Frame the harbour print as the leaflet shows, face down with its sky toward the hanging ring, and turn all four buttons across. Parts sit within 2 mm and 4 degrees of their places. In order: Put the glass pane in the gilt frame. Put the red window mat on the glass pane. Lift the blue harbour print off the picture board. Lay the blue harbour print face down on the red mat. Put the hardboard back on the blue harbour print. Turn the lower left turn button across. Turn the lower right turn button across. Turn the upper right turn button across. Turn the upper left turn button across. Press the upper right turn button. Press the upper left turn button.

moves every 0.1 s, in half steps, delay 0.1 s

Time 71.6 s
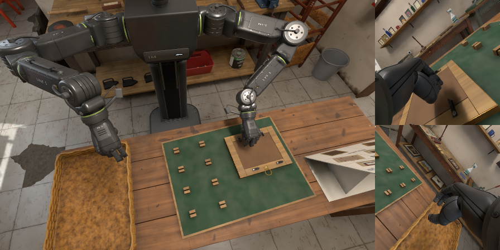C561 R449631303500600500543500410030t513518604i520561605m505560605r492533556l483533550e375596364 L561684330499594466475533591000t518463568i514460605m505464563r492466556l481467550e602619417

L516502465
L526504438
L533504420
L539504408
L541502407499500499500
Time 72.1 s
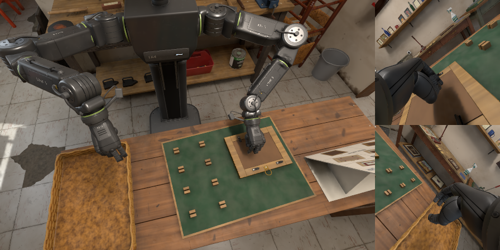C561 R449631303500600500543500410030t513518604i520561605m505560605r492533556l483533550e375596364 L566685320499594466475532591000t518463568i514460605m505464563r492466556l481467550e600619412

L536502420e474500442
L526502438
L516510465
L509518489
L504518510
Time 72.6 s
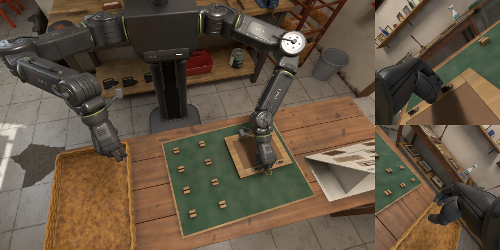C561 R449631303500600500543500410030t513518604i520561605m505560605r492533556l483533550e375596364 L573687304499594466476533591000t518463568i514460605m505464563r492466556l481467550e596619402

L501512524
L495504530
L488500531
L481498527
L477498522i500503499
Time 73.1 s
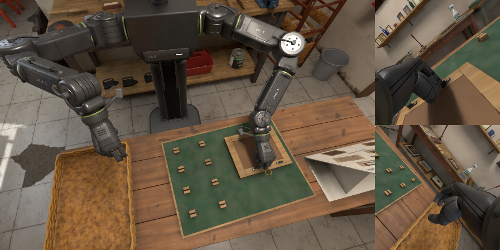C561 R449631303500600500543500410030t513518604i520561605m505560605r492533556l483533550e375596364 L573690308500594466476533591000t518463568i514458605m505464563r492466556l481467550e597621404

L479498515
L483498508i501503499
Li501503499
L496496501
L499484501i500502499
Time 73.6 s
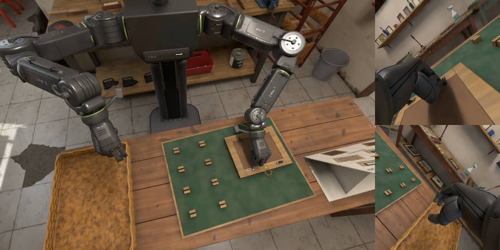C561 R449631303500600500543500410030t513518604i520561605m505560605r492533556l483533550e375596364 L569689310500594466476533591000t518463568i515460605m505464563r492466556l481467550e597621405

L504474501i500502499
L523476503i500502499
L544486502i500498501e507488513
L574496501e508490517
L595498500e510490521
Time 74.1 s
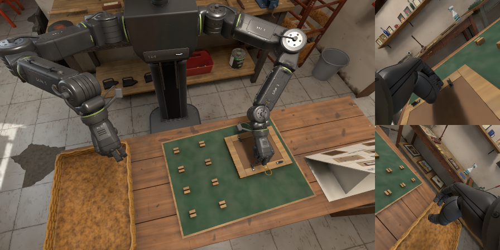C561 R449631303500600500543500410030t513518604i520561605m505560605r492533556l483533550e375596364 L572686311500594466476533591000t518463568i515462604m505464563r492466556l481467550e599619407

L607500501e510490521
L609498503
L595498502
L572500502
L544510502
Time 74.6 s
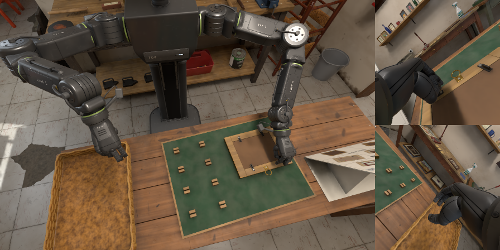C561 R449631303500600500543500410030t513518604i520561605m505560605r492533556l483533550e375596364 L594686311499594466476533591000t518463568i515460605m505464563r492466556l481467550e601617412

L520520506
L507518516
L501510524
L495502530
L488500531
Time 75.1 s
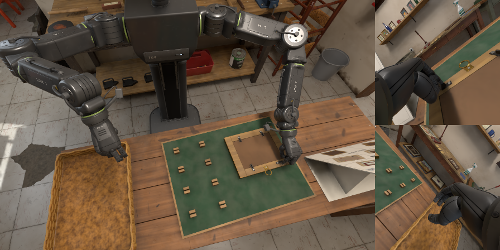C561 R449631303500600500543500410030t513518604i520561605m505560605r492533556l483533550e375596364 L600689312499594466476533591000t518463568i515459605m505464563r492466556l481467550e601619414

L480498528
L477498522i500502499
L477498514
L482498507
Li499500500
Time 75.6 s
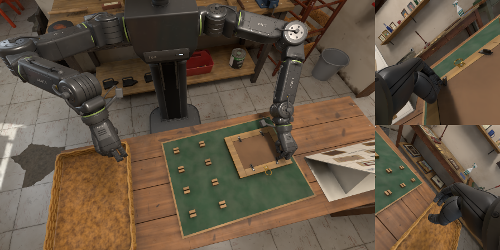C561 R449631303500600500543500410030t513518604i520561605m505560605r492533556l483533550e375596364 L597690317500594466476533591000t518463568i515459605m505464563r492466556l481467550e602619418

L494494503i499499500
L499484501
L500470503i499500500
L496456510501500499500i499498501
L487444521504502496500i500502500
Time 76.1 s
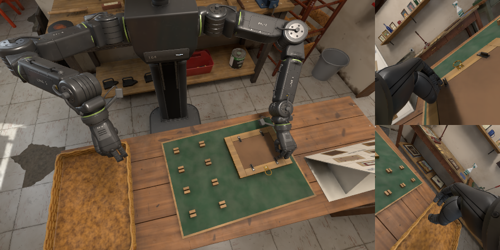C561 R449631303500600500543500410030t513518604i520561605m505560605r492533556l483533550e375596364 L596687318500594466476533591000t518463568i514459605m505464563r492466556l481467550e602618419

L476422535507504493500
L466400548509504492500i500502499
L458388555510506490500
L457386556510508490500
L463402548511508492500
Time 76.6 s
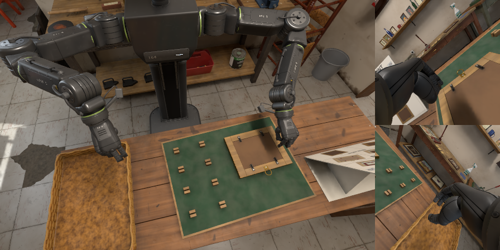C561 R449631303500600500543500410030t513518604i520561605m505560605r492533556l483533550e375596364 L591670325504595470479530593000t518463568i515460604m505464563r492466556l481467550e604613430

L471424539
L484454524506502497500
L491478511503502497500
hold
hold
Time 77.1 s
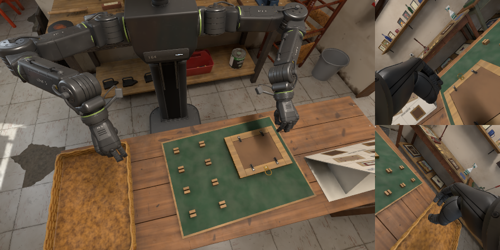C561 R449631303500600500543500410030t513518604i520561605m505560605r492533556l483533550e375596364 L585655332507597475483526595000t518463568i514460604m505464563r492466556l481467550e605613437

hold
L487516490499498501500
L475534474496498504500e496488459
L461556457494496506500e494484433
L450570446493496507500
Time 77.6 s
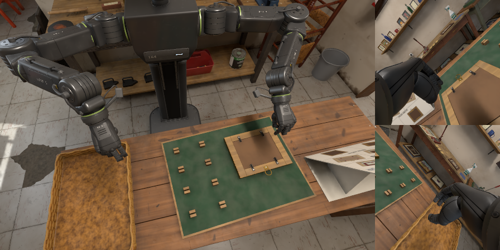C561 R449630303500600500543500410030t513518604i520561605m505560605r492533556l483533550e375596364 L583659329506596474482527595000t518463568i514460604m505464563r492466556l481467550e605612434

L444580440493496507500
L440584439491496508500
L440584439491496508500
L440582441490496507500
L447572449491496506500
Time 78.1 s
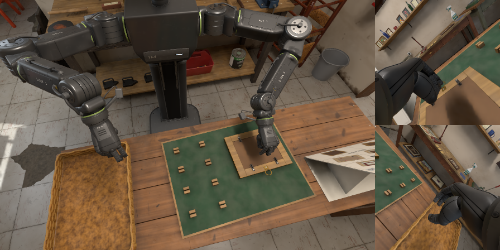C561 R449631303500600500543500410030t513518604i520561605m505560605r492533556l483533550e375596364 L571677315502595469478530593000t518463568i514460604m505464563r492466556l481467550e601612414

L457560459493496504500e468530433
L473546476496498504500
L489536491
L500522503
L504510507
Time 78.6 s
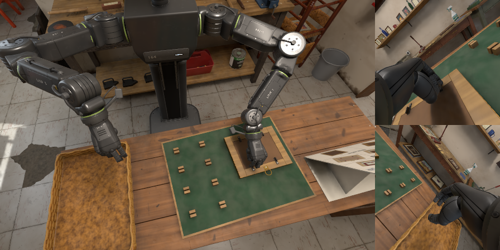C561 R449631303500600500543500410030t513518604i520561605m505560605r492533556l483533550e375596364 L565689308499594466475532591000t518463568i514460604m505464563r492466556l481467550e596619401

L507504510
L507500510
hold
L503494503i500497501
L500484500
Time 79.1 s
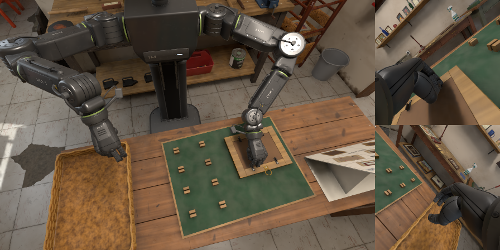C561 R449631303500600500543500410030t513518604i520561605m505560605r492533556l483533550e375596364 L566689310499594466475533591000t518463568i514459604m505464563r492466556l481467550e596620402

L501474501
L524478507i499498501
L555486513i500502500
L587496521i500503499
L610498527
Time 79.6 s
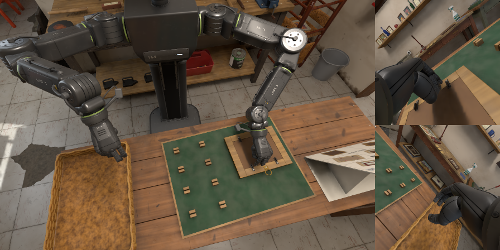C561 R449631303500600500543500410030t513518604i520561605m505560605r492533556l483533550e375596364 L571686311499594466475533591000t518463568i514457605m505464563r492466556l481467550e598618405

L607500527e519490551
L592502522i500501500e512494535
L558510516i500502500e505500517
L528520512i500501500e501508507
L510518507e499508496
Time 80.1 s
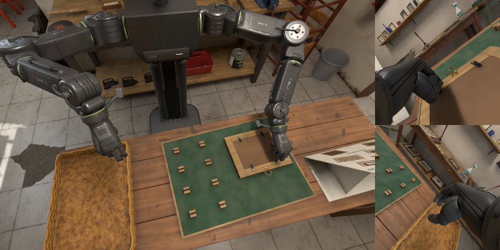C561 R449631303500600500543500410030t513518604i520561605m505560605r492533556l483533550e375596364 L591687315499594466475533591000t518463568i514460604m505464563r492466556l481467550e601617415

L504512507i500499500
L506502509
L506498509
hold
L500494503i500499500
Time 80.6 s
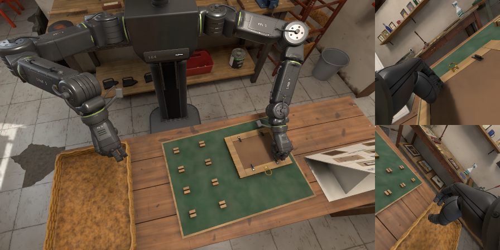C561 R449631303500600500543500410030t513518604i520561605m505560605r492533556l483533550e375596364 L592689317499594466475533591000t517463568i515462604m505464563r492466556l481467550e602618416

L499484501
L497472503
L493458510501500499500i500499500
L488444523503502494500
L483420537506504492500i500499500
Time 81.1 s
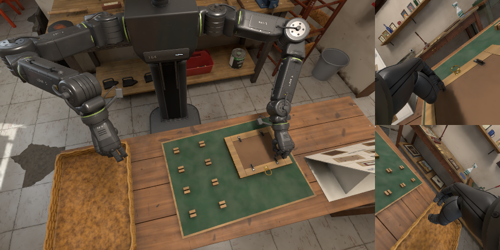C561 R449631303500600500543500410030t513518604i520561605m505560605r492533556l483533550e375596364 L592684317500594466475533591000t517464568i515463603m505464563r492466556l481467550e602616418

L477400551509506492500t500499500i500499500
L474386559511506492500
L472386561511506492500
L474402553510506493500
L478426541509506494500
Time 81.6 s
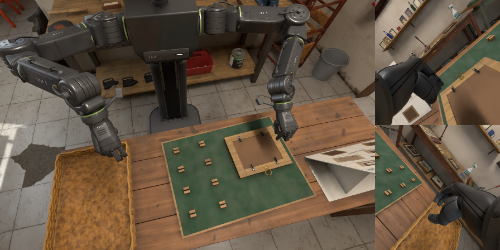C561 R449631303500600500543500410030t513518604i520561605m505560605r492533556l483533550e375596364 L587662328505596472480528594000t517464568i515463603m505464563r492466556l481467550e604612432

L487456524
L494478511503502497500
hold
hold
hold
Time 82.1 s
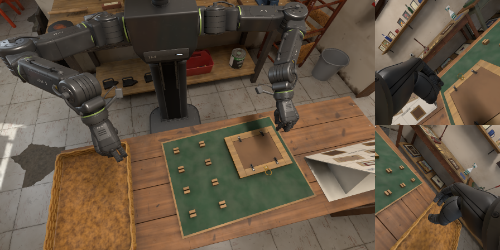C561 R449631303500600500543500410030t513518604i520561605m505560605r492533556l483533550e375596364 L585655332507597475483526595000t517464568i515463603m505464563r492466556l481467550e605612437

Li499495502
Lt500499507i498488504m500500503r500500501
Lt499506524i498476505m499499517r500501511l501502505
Lt497527536i501465503m498481535r499490534l501500522
Lt496542529i503459498m498454538r497463545l498479539
Lt496542514i501471497m499454526r497449536l494454535
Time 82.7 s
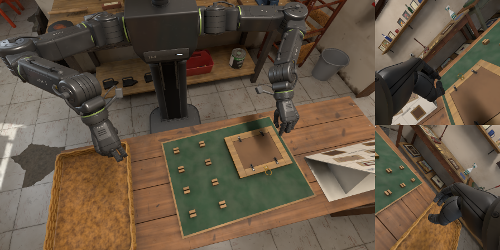C561 R449631303500600500543500410030t513518604i520561605m505560605r492533556l483533550e375596364 L585655332507597475483526595016t516475597i514435608m504457589r491465578l483470563e605612437

Lt498525501i503482496m500467508r499456515l494450517
Lt499512498i502493498m500483500r500476501l497462498
Lr501488498l501486495
Ll501492496
Lm500498500r500496499l501496498
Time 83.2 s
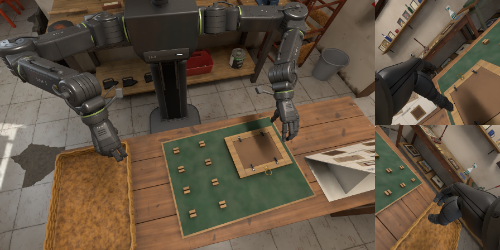C561 R449631303500600500543500410030t513518604i520561605m505560605r492533556l483533550e375596364 L585655332507597475483526595081t513510603i518411604m503412605r490413603l476416588e605612437

hold
hold
hold
hold
hold
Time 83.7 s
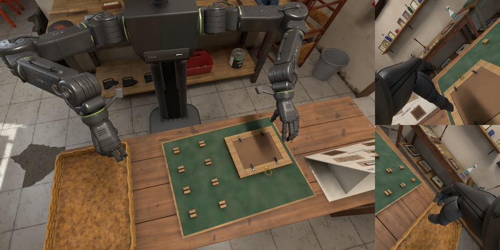C561 R449631303500600500543500410030t513518604i520561605m505560605r492533556l483533550e375596364 L585655332507597475483526595081t512510603i518411604m503410605r490410602l477412586e605612437

hold
hold
hold
hold
hold
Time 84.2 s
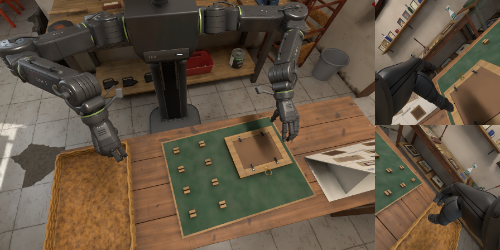C561 R449631303500600500543500410030t513518604i520561605m505560605r492533556l483533550e375596364 L585655332507597475483526595081t512510603i518411604m503410605r490410602l477412586e605612437

done
